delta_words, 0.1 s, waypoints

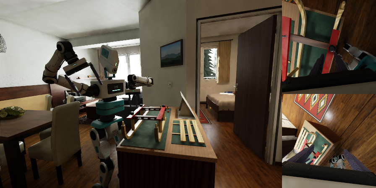R -303 59 758, 40 91 10, -89 42 -19, 128. L -76 271 1105, 1 100 0, -99 1 -12, 42. Base. Camera 504, -1 14 99, 100 5 0

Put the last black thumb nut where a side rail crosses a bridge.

R left 1 up 1 tipaway 0 L right 24 down 1 away 38 ccw 9 open 4 B500500500
